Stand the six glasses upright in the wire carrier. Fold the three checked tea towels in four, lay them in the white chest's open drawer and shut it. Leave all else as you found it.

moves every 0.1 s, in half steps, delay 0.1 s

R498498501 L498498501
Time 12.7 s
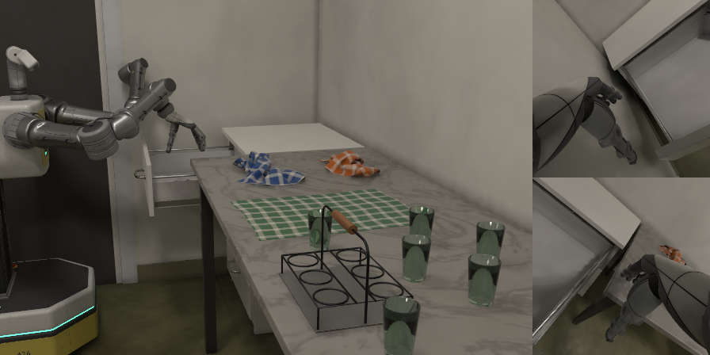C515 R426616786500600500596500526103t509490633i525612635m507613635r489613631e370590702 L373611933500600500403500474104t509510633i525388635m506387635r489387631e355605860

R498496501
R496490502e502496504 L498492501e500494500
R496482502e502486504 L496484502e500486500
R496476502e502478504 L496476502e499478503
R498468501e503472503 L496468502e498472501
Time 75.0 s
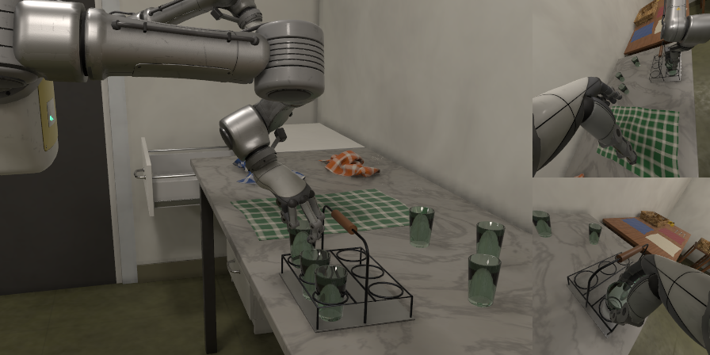C515 R519600524521597515560500420048t513518634i526581636m507582635r489547560e508513464 L502536622500600500419500558104t509510633i525388635m506387635r489387631e400510648

R498508496t500518497
R499508498t500518497
R499510498t500518497
R498510496t500518497
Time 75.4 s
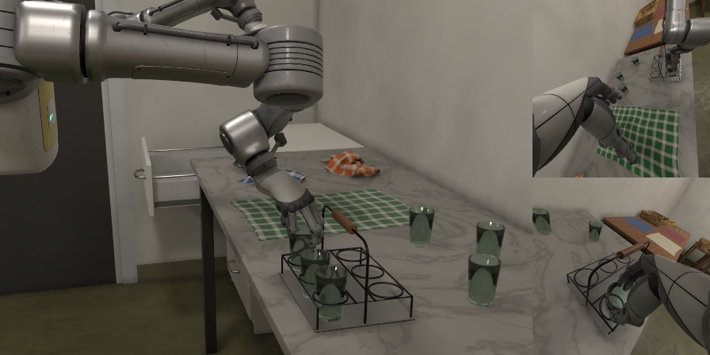C515 R519603524521597515560500420048t513518634i526581636m507582635r489547560e508515464 L502536622500600500419500558104t509510633i525388635m506387635r489387631e400510648

R498508496t500518497
R499508498t500518497
R499510498t499518497
R498510496t499518497
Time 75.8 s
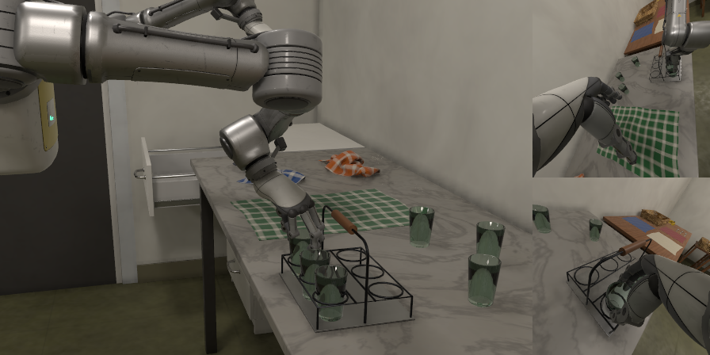C515 R519605524521597515560500420048t513518634i526581636m507582635r489547560e508517464 L502536622500600500419500558104t509510633i525388635m506387635r489387631e400510648

R498508496t499518497
R498506496t499518497
R498506496t499518497
Rt499518497
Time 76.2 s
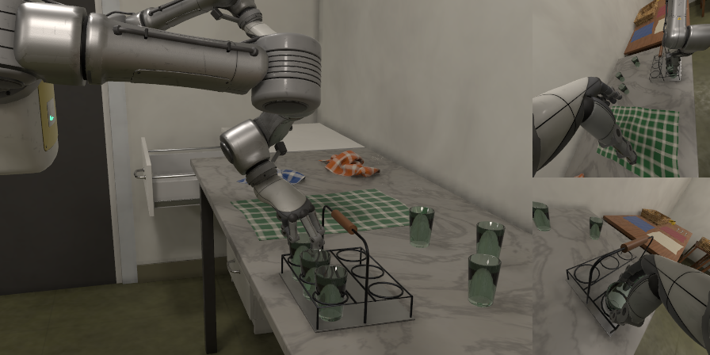C515 R520607524521597515560499420048t513517634i526581636m507582635r489547560e507518465 L502536622500600500418500558104t509510633i525388635m506387635r489387631e400510648

Rt499518497
R498498496t499518497
Rt499518497
Rt499518497
Rt499518497
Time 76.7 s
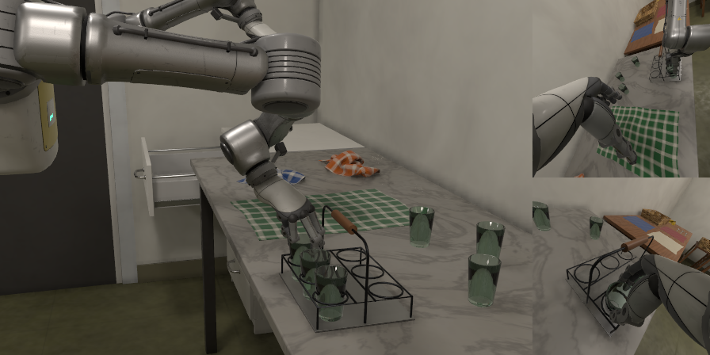C515 R520607524521597515561499420048t513517634i526581636m507582635r489547560e507518465 L502536622500600500418500558104t509510633i525388635m506387635r489387631e400510648

Rt499518497
Rt499518497
Rt500510499i499495499m500495499
Rt500501500i500499500m500499500
Rt500499500i500501500m500501500
hold
Rt500500499i500501500m500501500
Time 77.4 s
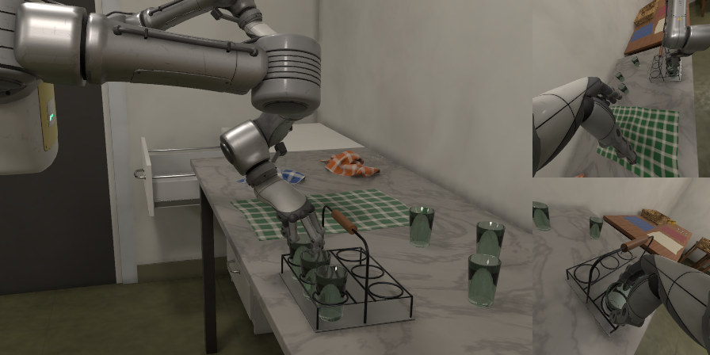C515 R520607524521597515561499420050t513516634i526582636m507583636r489547560e507518465 L502536622500600500419500558104t509510633i525388635m506387635r489387631e400510648

Rt500499500i500501500m500502500
Rt499496500i500505500m500505500
Rt499494501i500508500m499509500r500498505
Rt499497500m499509499r500497507
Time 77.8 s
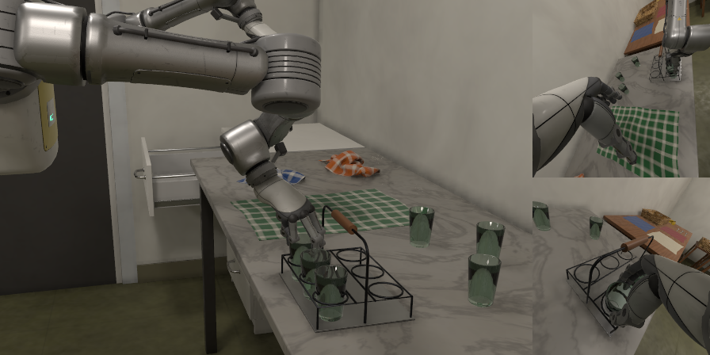C515 R520607524521597515560499420053t513514634i526583636m508584636r489547560e507518465 L502536622500600500419500558104t509510633i525388635m506387635r489387631e400510648

Ri500503500m498508500r500497507
R498488496t500501500m498505500r500499506
R498464496t500501500
R496436495m499501500r500500503
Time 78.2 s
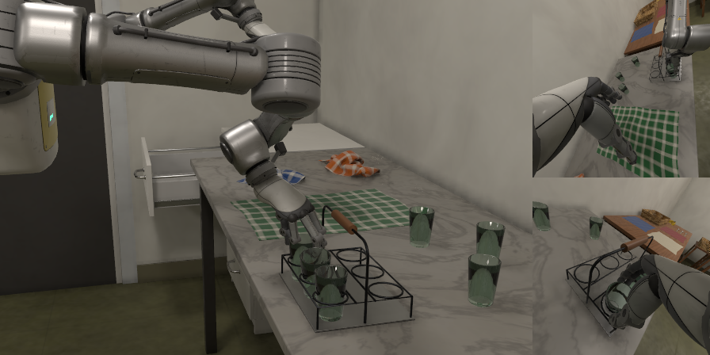C515 R519606524521597515560499420065t512511634i526590636m506593635r489543568e507517465 L502536622500600500418500558104t509510633i525388635m506387635r489387631e400510648

R491414495m501497500
R485402491m501496500
R482402484500498500500e505426482 Le506502499
R481416467498490501500t500499500i499501500m500499500e503414472
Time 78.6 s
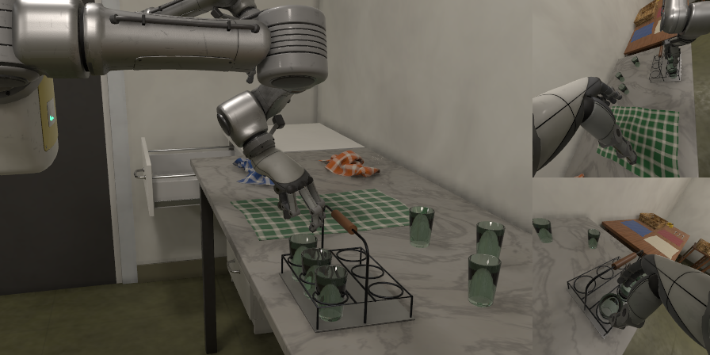C515 R518590523521597515560500420064t512511634i526590636m506592635r489543571e509506462 L502536622500600500419500558104t509510633i525388635m506387635r489387631e400510648

R485440441494478502500e504424448
R490458422493470503500m500501500
R494468411491466504500t500499500i500501500
R494470411493466503500t500498500i500502500m500502500
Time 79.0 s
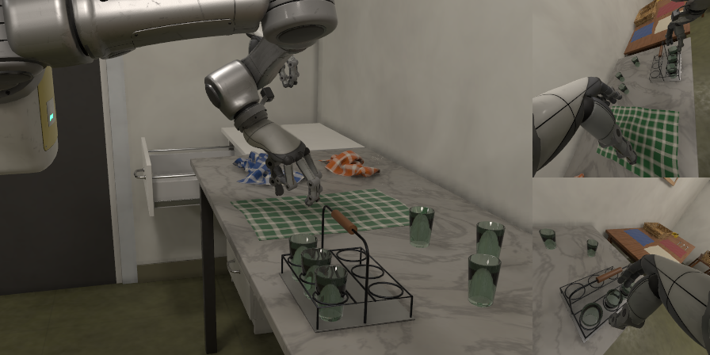C515 R515577513518597516571498430064t512511634i525591636m507591635r489543571e510491451 L502537622500600500419500558104t509510633i525388635m506387635r489387631e400510648

R492472412493466503500
R492470412491466504500t500498500i500502500m500502500
R492470412491466504500
R492472412493466503500t500498500i500502500m500502500
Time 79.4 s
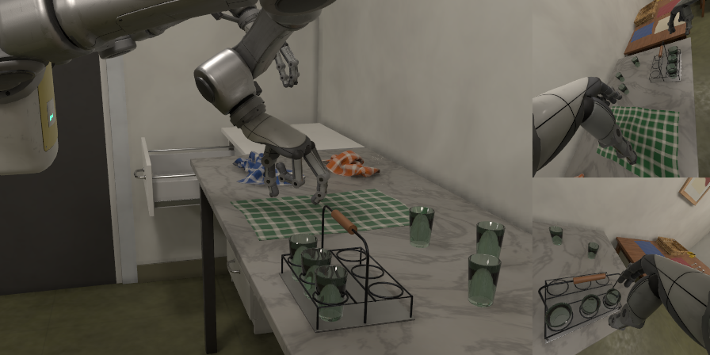C515 R514570494512598514587497451068t512509634i525593636m507593635r489543571e508481429 L502536622500600500419500558104t509510633i525388635m506387635r489387631e400510648

R492470412493466503500
R492470412492466501500t500498500i500502500m500502500
R492472412492466501500
R492472412493468503500t500498500i500502500m500502500e417472379
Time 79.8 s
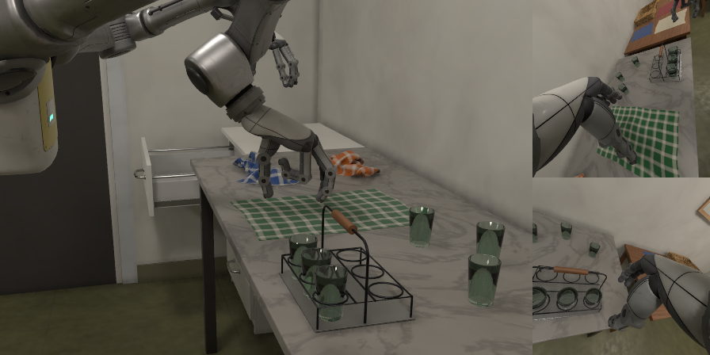C515 R512564475507599511597496475071t511507634i525595636m507595635r489543571e498473403 L502536622500600500419500558104t509510633i525388635m506387635r489387631e400510648

R492470412493468503500e402478379
R490470413493466503500t500498500m500502500e390490382
R490472413493466503500
R492472416493468503500t500498500i500501500
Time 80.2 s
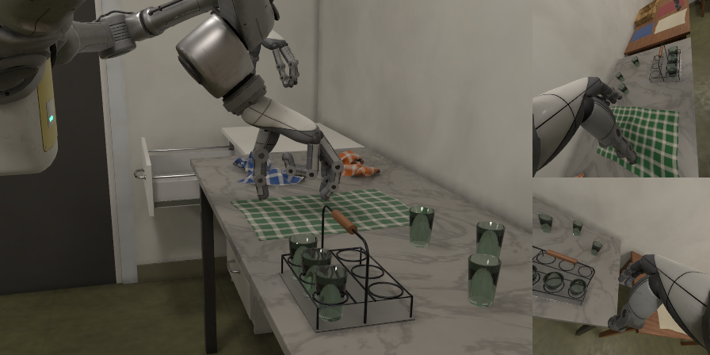C515 R511559459503600507600497496075t511506634i525597636m507597635r489543571e478468377 L502536622500600500419500558104t509510633i525388635m506387635r489387631e400510648

R494474422494470502500m500501500
R495478433494472502500i500502500m500501500
R495482448496478502500
R496486465496486502500
